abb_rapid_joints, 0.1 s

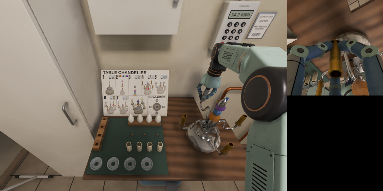R joints 13 29 66 3 75 136, 560 -121 188, 0 1 -100, -86 -52 -1, 12, tips 0 -13 146, 12 7 146, -13 7 146. Torso joints 220. Base. Head 0 41. Camera 59 210 636, 75 0 -66, 0 -100 0
MoveAbsJ [12.6,29.0,66.2,2.7,74.9,135.7], vmax, fine, tool0;
g_MoveTo 12.5;
Set_thumb [0.0,-13.4,145.9];
Set_index [12.4,7.3,145.8];
Set_middle [-12.9,7.4,145.7];
Set_torso [219.7];
Set_base [0.0,0.0,0.0];
Set_head [0.0,41.0];

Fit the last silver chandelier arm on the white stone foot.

MoveAbsJ [12.6,28.9,67.0,2.7,74.5,135.6], vmax, fine, tool0;
g_MoveTo 0.0;
Set_thumb [0.0,5.7,134.9];
Set_index [-11.5,-6.7,128.8];
Set_middle [11.6,-6.4,128.4];
Set_base [-0.2,0.2,0.0];
